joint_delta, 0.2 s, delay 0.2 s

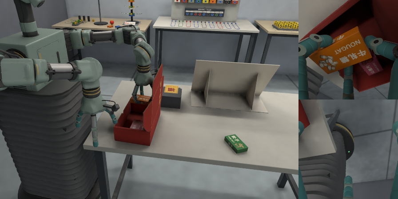R joints 123 48 -124 119 -100 87 -16, 425 -252 938, 0 0 -100, -60 -80 0, 142, tips 0 -82 146, 71 41 147, -71 41 147. L joints 95 21 -94 90 -120 107 30, 526 75 903, 0 1 -100, 100 -7 0, 59, tips 0 38 146, 33 -18 146, -33 -19 147. Torso joints 295. Base. Camera 771 -877 1469, -19 84 -50, 97 23 1

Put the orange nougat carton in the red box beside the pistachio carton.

Rt500500500i500500500m500500500 L424473491478456446582485t500494499i489504497m511505497 B500500500
